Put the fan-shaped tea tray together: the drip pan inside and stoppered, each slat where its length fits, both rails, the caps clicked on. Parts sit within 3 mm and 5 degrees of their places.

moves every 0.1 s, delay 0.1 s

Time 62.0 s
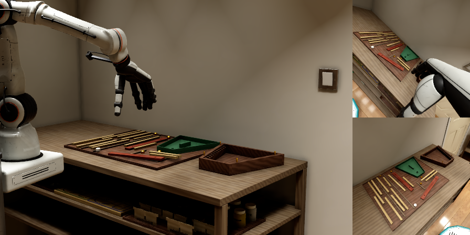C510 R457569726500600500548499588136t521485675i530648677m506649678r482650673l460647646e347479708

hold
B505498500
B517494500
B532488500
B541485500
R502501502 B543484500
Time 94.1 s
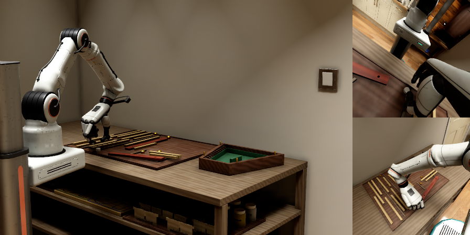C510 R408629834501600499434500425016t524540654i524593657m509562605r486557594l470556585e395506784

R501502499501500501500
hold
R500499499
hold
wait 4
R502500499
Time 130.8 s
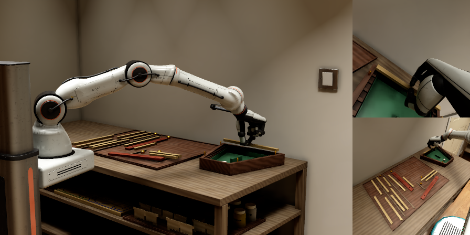C510 R584623803511598513565483574000t524551654i526580657m509565589r486560579l469560572e463537740

R499502500500499500500
R499505500
R498508500501499501500
R498508500
R499506499
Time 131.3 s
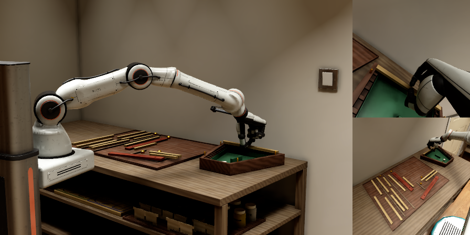C510 R584626804510598514564483575000t524551654i526580657m509565589r486560579l469560572e464540740

R499503500
hold
R499499500
hold
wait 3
R498500499
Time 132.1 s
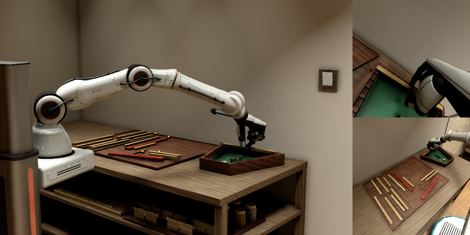C510 R584628804510598514564483575000t524551654i526580657m509565589r486560579l469560572e464541740

hold
R499500500
R499500500
hold
Rt501506498i500496499r499501500
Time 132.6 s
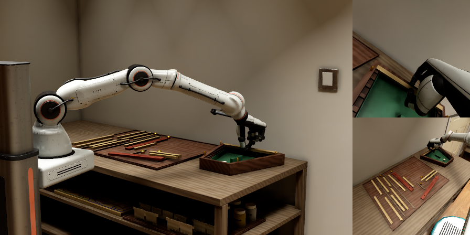C510 R584628804510598514564483575000t524551655i526580657m509565589r486560579l469560572e464541740

R499500500
hold
hold
hold
hold
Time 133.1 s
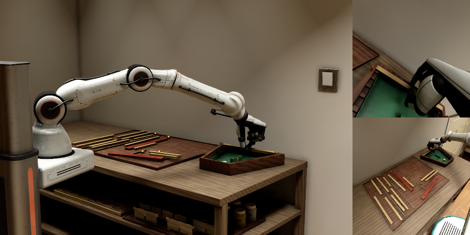C510 R584628804510598514564483575000t524550655i526580657m509564589r485561580l469560572e464541740

R498500499
R498500498501501501500
hold
R498499498
R498499498
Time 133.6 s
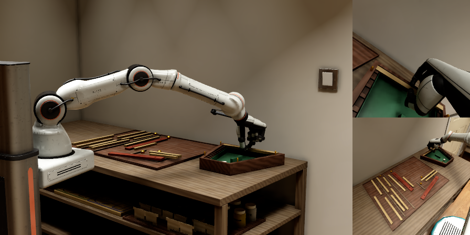C510 R583628803509598515565482574000t524551655i526580657m509564589r485561580l469560572e464541740

R498499498
hold
R499499500
hold
hold
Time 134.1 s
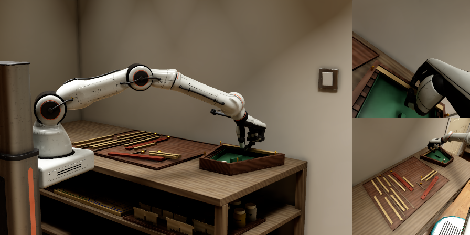C510 R583628803509598515565482574000t524551655i526580657m509564589r485561580l469560572e464541740

hold
R499500500
hold
hold
R499499500t500503499i500498499
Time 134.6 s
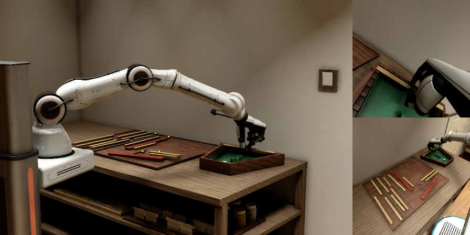C510 R583629803509598515565482574000t524551655i526580657m509564589r485561580l469560572e464541740

Rt500501500i500500501
Rt500499500i500501500
Rt500498500i500502500
Rt500497500i499504500
Rt500497500
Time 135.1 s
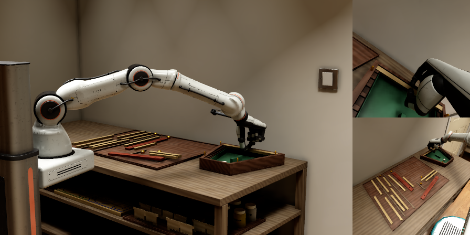C510 R583629803509598515565483574001t524550655i526580657m509564589r485561580l469560572e464541740

Ri499505501
Ri499505501
hold
hold
R498496500r501500500l499500500
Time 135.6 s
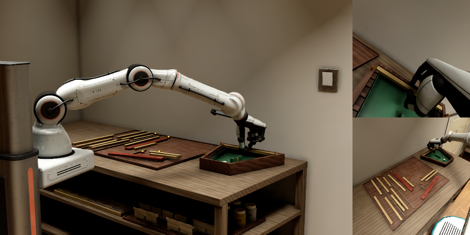C510 R583629803509598515565482574007t524547655i525586657m509564589r485561580l469560572e464541740

R496491500
R490483504500498500500m500499503r500499502l500499502
R479476509499495500500i500499499m500498509r500499505l501499504
R468477514499493501500t500501499m500497510r499498505l502497508
R459484518499491501500m500498510r500498509l501499504
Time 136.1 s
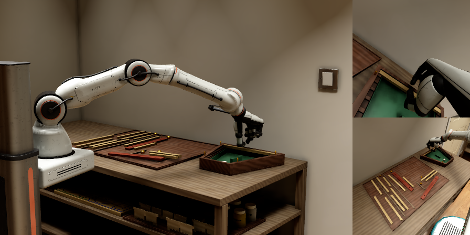C510 R579623805509598515562483576007t524547655i525587657m509563593r486560582l468559574e461534740

R453492521498489501500i500499500m500500507l502497505
R450496523498488501500m500500503r500501505l501498504
R450498523499488502500m500501503r500500503l501498504
R450499522499488502500r500500503
R451499522499488502500r500499502l500500502
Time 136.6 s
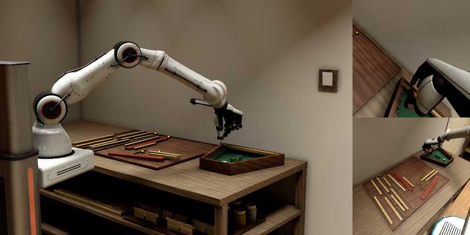C510 R555618817506599514547485587005t524548654i525586657m509561603r486558592l470555583e451518744

R450499522498488502500l500501501
R451500522498488501500
R450499523499488501500m499500501
R451499523499489502500
R450499523499488502500
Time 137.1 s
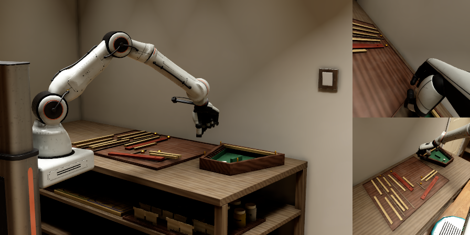C510 R529618829503599512527487595005t524548654i525586657m509562605r486557594l470556584e442509748

R451500522499488501500
R451499522499488501500
R450499523498488501500
R450499523498488501500
R451499522499489501500
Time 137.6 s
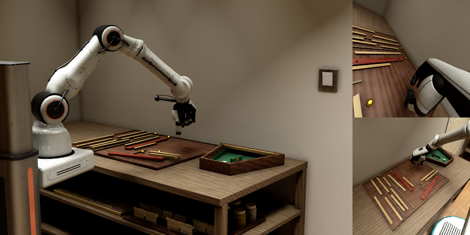C510 R502618841500600510506490599005t524548654i525586657m509562605r486557594l470556584e433503753

R451499522499489501500
R451499523499488501500
R452499523499488500500
R452499522499489500500i501500499
R452499521499489501500
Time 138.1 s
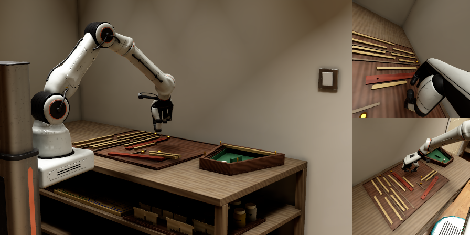C510 R476618854498600507484493598005t524548654i525586657m509562605r486557594l470556584e424500758

R452499521499489501500
R452499522500489500500
R451499522500489500500i499500500
R451499522499489500500
R452499522499489500500
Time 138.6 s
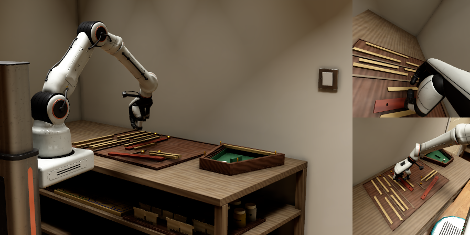C510 R452618865498600504466495594005t524548654i526586656m508562605r486557594l470556584e416500765

R453499522500489500500
R453499521500489500500
R452499521500489500500
R452499522500489500500
R453500521499489500500
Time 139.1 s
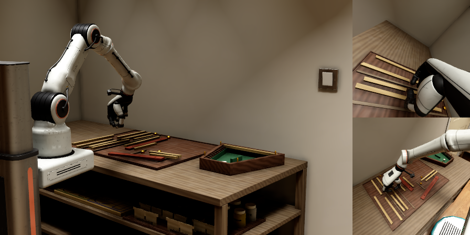C510 R425618878499600502447498585005t524548654i525586656m508562605r486557594l470556584e408502773

R454506520499489500500
R455514520500489500500
R462522517501491500500
R472527512501494500500
R483525507501496501500
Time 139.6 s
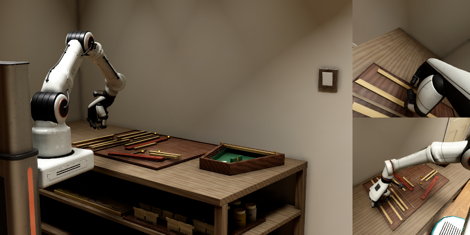C510 R400623890500600499430501571005t524548654i525586656m508562605r486557594l470556584e401510784

R494517502
R500507500
R501502498
hold
R501499499
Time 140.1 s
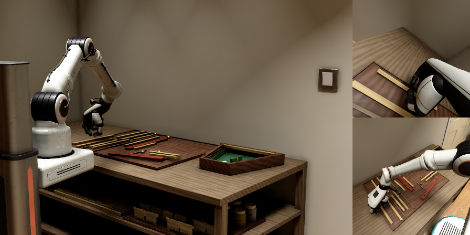C510 R393632893500600499426500568005t524548654i525586656m508562605r486557594l470556584e400516788

hold
hold
Ri501500500
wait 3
Ri499500500
R502499498
hold
hold
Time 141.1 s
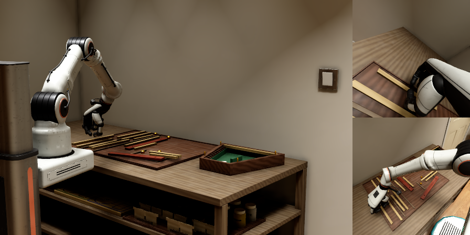C510 R394633893500600500427500568005t524548654i526586656m508562605r486557594l470556584e400515788

hold
R501494500
R504489501
R510480506
R516473510
